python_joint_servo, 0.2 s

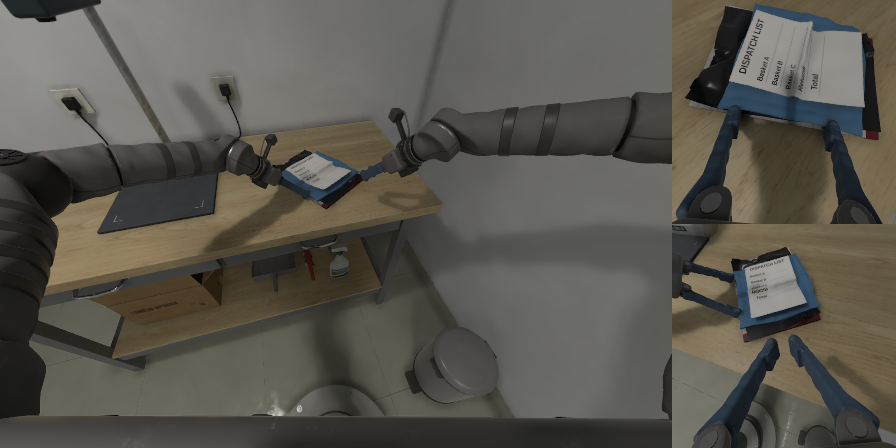R joints 111 40 -121 103 -107 34 21, 655 -95 126, 52 46 -72, 66 -75 0, 15. L joints 93 37 -111 81 -98 37 -4, 727 156 20, 49 -39 -78, -62 -78 0, 124. Camera 99 0 525, 67 0 -74, 0 -100 0
right.servo_j([1.940, 0.694, -2.104, 1.791, -1.876, 0.601, 0.369])
right.gripper.move(0.015)
left.servo_j([1.620, 0.654, -1.946, 1.408, -1.706, 0.648, -0.062])
left.gripper.move(0.124)

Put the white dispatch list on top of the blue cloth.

left.servo_j([1.618, 0.643, -1.943, 1.394, -1.701, 0.650, -0.067])
